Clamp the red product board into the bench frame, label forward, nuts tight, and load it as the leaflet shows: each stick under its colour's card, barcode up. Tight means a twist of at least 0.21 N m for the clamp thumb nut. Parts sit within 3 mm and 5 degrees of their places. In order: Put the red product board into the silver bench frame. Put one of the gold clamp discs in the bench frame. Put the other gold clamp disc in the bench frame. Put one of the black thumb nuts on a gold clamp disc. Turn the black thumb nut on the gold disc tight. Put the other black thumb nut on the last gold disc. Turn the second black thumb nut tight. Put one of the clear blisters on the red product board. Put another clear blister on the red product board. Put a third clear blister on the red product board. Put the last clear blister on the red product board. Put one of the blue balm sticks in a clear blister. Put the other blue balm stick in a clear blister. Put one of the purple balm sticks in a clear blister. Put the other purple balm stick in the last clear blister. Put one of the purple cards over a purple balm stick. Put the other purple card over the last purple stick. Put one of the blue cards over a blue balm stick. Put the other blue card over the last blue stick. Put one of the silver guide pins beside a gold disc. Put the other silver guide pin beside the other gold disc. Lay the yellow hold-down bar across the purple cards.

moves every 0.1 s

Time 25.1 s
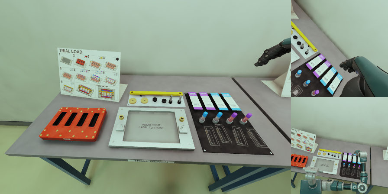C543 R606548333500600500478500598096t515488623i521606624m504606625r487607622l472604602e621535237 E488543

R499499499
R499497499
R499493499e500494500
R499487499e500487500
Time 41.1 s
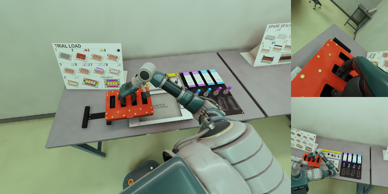C556 R479638336500600500401500485027t515527624i524569625m506569625r490543556l478542551e570613303 E470556

R550494508
R551495508
R550497509
R550500508e531482483
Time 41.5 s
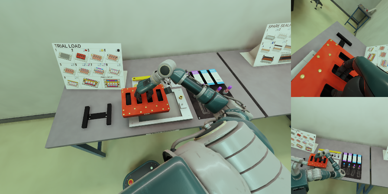C556 R501637340500600500401500484027t515527624i524569625m506569625r490543556l478542551e587604297 E470556

R548507507e526486481
R543514506e521490482
R529521504e511497487
R514523502e502503492
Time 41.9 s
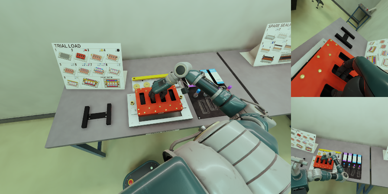C556 R519643343499600500401500484027t515527624i524568625m506568625r490543556l478542551e595600289 E470556

R504514500e499503496
R500503498e500501499
Re501499500
hold
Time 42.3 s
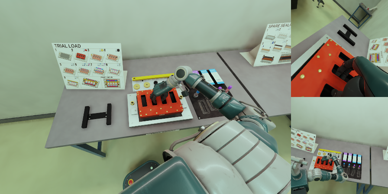C556 R520648344500600500401500484027t515527624i524569625m506569625r490543556l478542551e595601288 E470556

R500497499
hold
R499500497
R498507494499501500500
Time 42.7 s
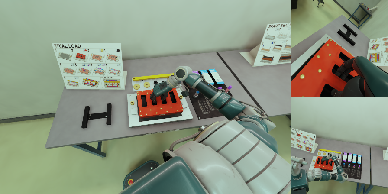C556 R520648344500600500401500484027t515527624i524569625m506569625r490543556l478542551e595601288 E470556

R498511493
R498511494
R499509496
R499508498
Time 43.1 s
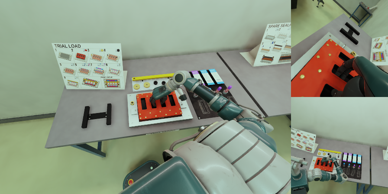C556 R520654342500600499401500485027t515527624i524569625m506569625r490543556l478542551e594604286 E470556

R499504499
hold
R500497498
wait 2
R500499499t502522493i498489497m500489496
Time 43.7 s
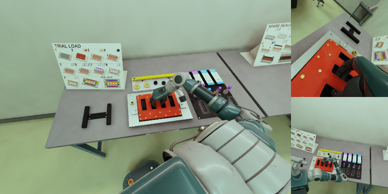C556 R520656342500600499401500485027t515527624i524569625m506569625r490543556l478542551e594604286 E470556

Rt499500500i500499500m500499500
Rt500499500i500501500m500501500
Rt500499500i500502500m500501500
Rt500499500i500502500m500502500
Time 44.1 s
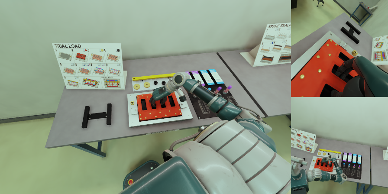C556 R520656342500600499401500485032t515524624i524571626m506571625r490543556l478542551e594604286 E470556

Rt500498500i500502500m500502500
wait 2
R499499498i500498500
R499498498
R499496498m499502500
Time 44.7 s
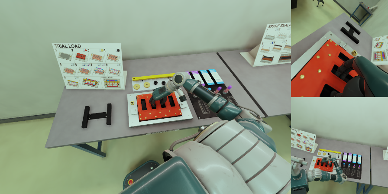C556 R520656342500600499401500485034t515523624i524571626m506572625r490543556l478542551e594604286 E470556

R500493499m500501500
R500489499m500498500
R500485499
R496485507500503500500t500493500i500506500m500504500r500499502l500500502
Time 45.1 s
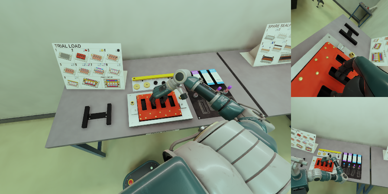C556 R520651342500600499401500486034t515522624i524571626m506571625r490543556l478542551e595603287 E470556

R490489522500509500500t500489500i500511500m500510500r500498506l501498505
R485494536500513500500r500498504l501497506
R482497544500514500500r500499506l500499503
R481499547501514500500m500502500r500499505l500500502
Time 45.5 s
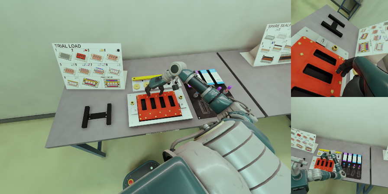C556 R513649359500600498400500505054t515512624i524581626m506581625r490541562l478540556e587605295 E470556

R481500547501515500500l500500502
R481501546501515499500
R481502546501515499500r500500501
R483503542502514500500l501500501
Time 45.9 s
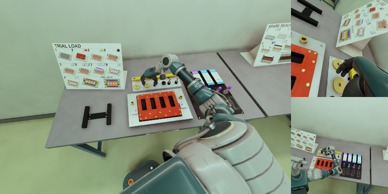C556 R505649380500600498404501527055t515511624i524581626m506582625r490540565l478540558e573608306 E470556

R486505533502512500500
R491504521501508500500
R496502508l500499501
hold
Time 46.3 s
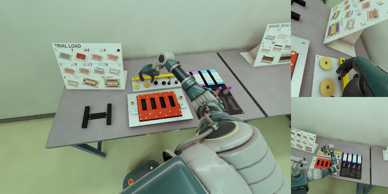C556 R502651388500600499407500536055t515511624i524581626m506582625r490540566l479539559e565608311 E470556

hold
hold
R500506497
R501514495
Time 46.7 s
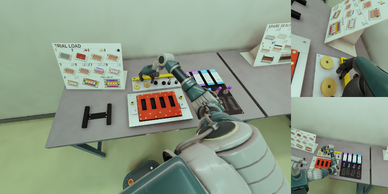C556 R503653387500600499407500536055t515511624i524581626m506582625r490540566l478539560e565609310 E470556

R501517494
R501515496
R500512497
R500509498
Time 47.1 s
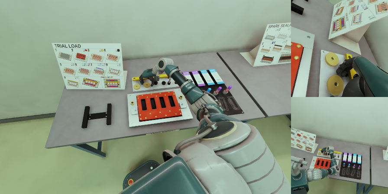C556 R503659386500600499407500536055t515511624i524581626m506582625r490540566l478539560e565611308 E470556

R500505498
hold
hold
R500501498500500499500t500503500i500497500m500497500
Rt500509500i500491500m500492500
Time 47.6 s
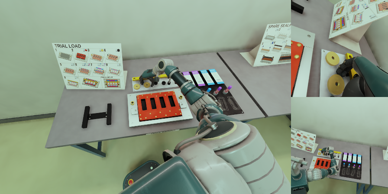C556 R503660387500600500407500536054t515512624i524581626m506581625r490540566l478539560e565611308 E470556

Rt500504500i499498500m500499500
Rt501512499i499494499m500495499r500500498l501501498
Rt501519496i499490498m500492498r500500497
Rt502521495i499489498m500489497l501500497
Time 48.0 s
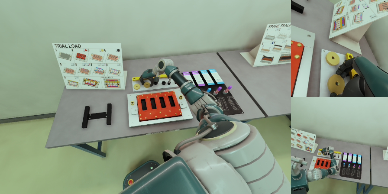C556 R503660387500600500407500536041t515520624i524576625m506576625r490540564l479540558e565611308 E470556

Rt501520496i499488499m500490498r500500497l500500498
Ri499488498m500490498r500500497l500500498
Rr500500497l501500498
Rr500500497l501501498
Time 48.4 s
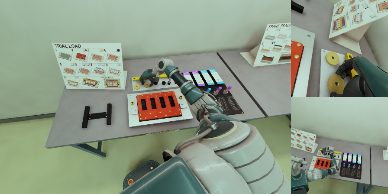C556 R503660387500600500407500536040t515520624i524575625m506575625r490540560l479540555e565611308 E470556

hold
R500500498r500501497l500500498
R500498498
R501494497t502520495l500500498
R506484494
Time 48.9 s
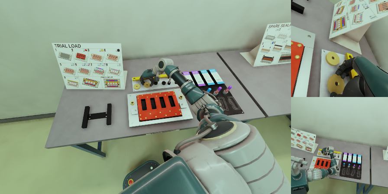C556 R503659386500600499407500536040t515520624i524575625m506575625r490541557l479540552e565611308 E470556

R513476488r499501499l500501499
R525476478
R536481470
R541486467500499501500r500502499l500501499
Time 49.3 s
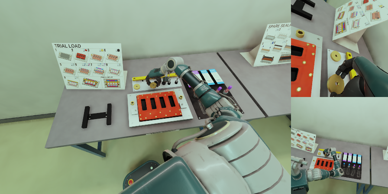C556 R516650376500600500407500536040t515520624i524575625m506575625r490542557l478541551e579607302 E470556

R542489466
R542491465e538485467
R541492465e534486464
R541494465499499500500e529487462
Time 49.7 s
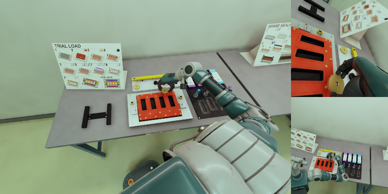C556 R533646361499600501406499534040t515520624i524575625m506575625r490543556l478542551e596601287 E470556

R542494465e524490460
R543495465e518495457
R542497466500499499500
R535500470
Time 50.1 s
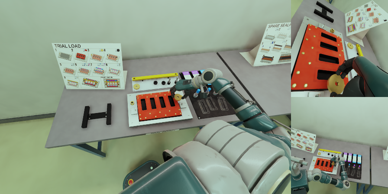C556 R551645347500600501406500533040t515520624i524575625m506575625r490543556l478542551e604598268 E470556

R527502477
R515502488
R504501496
hold
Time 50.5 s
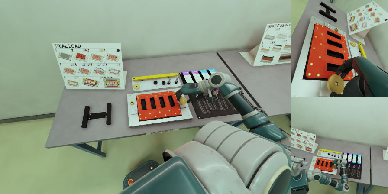C556 R557645343500600501406500533040t515520624i524575625m506575625r490543556l478542551e605598260 E470556

hold
hold
R500499499
R499502497
R497507492
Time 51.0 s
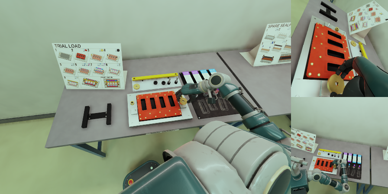C556 R557646342500600500406500533040t515520624i524575625m506575625r490543556l478542551e605598260 E470556

R497510491
R498510495
R499510498
R499510499
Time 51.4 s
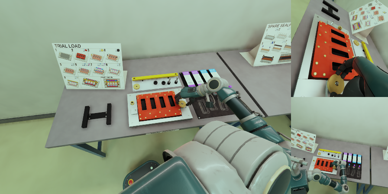C556 R556651341500600500406500533040t515520624i524575625m506575625r490543556l478542551e605600258 E470556

R500508499t501510498i499494499m500495499
Rt501500500i500499500m500499500
R499500499t500499500i500501500m500501500
Rt500499500i500502500m500502500
Rt500499500i500502500m500502500
Rt500498500i500503500m500503500
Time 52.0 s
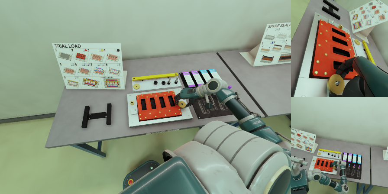C556 R556653341500600500406500533045t515517624i524578625m506577625r490543556l478542551e604601258 E470556

Rt500494500i500505500m500506500r500498504l500499503
Rt500495500i500506500m500506500r500499503
Ri499505500m500506500r500498507l501498506
Ri500501500r500500504l501499503
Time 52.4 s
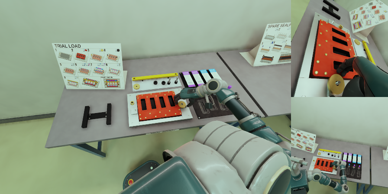C556 R556653341500600500406500533056t515512624i524584625m506583625r490541561l478540555e604601258 E470556

Ri500499500r500500504
Rr500500502l500500502
Rm500500501r500500502
hold
Ri500499500m500499501r500499501l500500502
R499498500i500499500r500499501
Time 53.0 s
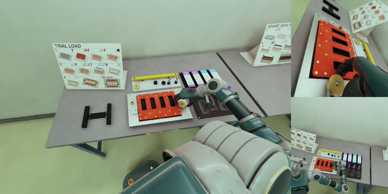C556 R556652341500600500406500533056t515512624i524582625m506584626r490541565l478539559e604601258 E470556

R499493500i500499500m500499500
R499488500m500498500r500500501
R500485499r500500501
R492485504
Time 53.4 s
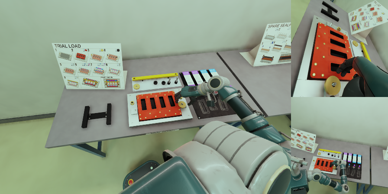C556 R556647341500600500406500533055t515512624i524582625m506582626r490540566l478540559e605599258 E470556

R478488512
R465493520
R457498525
R454501527500501500500
